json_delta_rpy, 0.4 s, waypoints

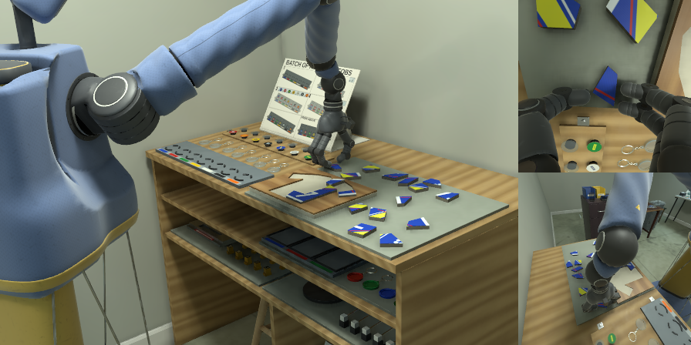R 773 -500 885, -4 2 -100, -88 47 4, 42, tips 0 -33 159, 15 32 160, -15 32 160. Base. Camera -1140 -1144 1579, 85 40 -33, 41 -91 -7

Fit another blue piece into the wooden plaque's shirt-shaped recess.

{"arm": {"position": {"x": 0.2, "y": 0.0, "z": -6.9}, "rotation": {"roll": 0.0, "pitch": -0.4, "yaw": 0.5}, "grip": 0.18, "thumb": {"thumb_x": 0.0, "thumb_y": 6.0, "thumb_z": 0.0}, "index": {"index_x": 0.0, "index_y": -8.7, "index_z": 0.0}, "middle": {"middle_x": 0.0, "middle_y": -8.7, "middle_z": 0.0}}, "base": {"forward": -0.1, "left": 0.2, "turn_left": 0.0}}
